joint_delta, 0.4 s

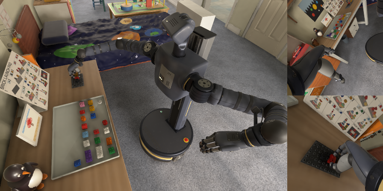R joints 42 72 -41 73 68 -53 14, 566 -597 37, -2 0 -100, 96 -28 -1, 15, tips 15 24 124, 16 64 125, 7 45 62, -10 43 56, -22 42 51. L joints 91 126 -60 116 132 -92 -44, 222 470 284, 0 0 -100, -71 70 0, 96, tips 15 12 123, 21 -106 124, 4 -106 125, -13 -107 122, -28 -104 102. Torso joints 542. Base. Camera 635 535 902, -37 -56 -74, -84 54 2

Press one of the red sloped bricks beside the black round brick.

R509496467488507524501486t505536486i505467485m500500500r500499500l501500500 L499498501502499501503500
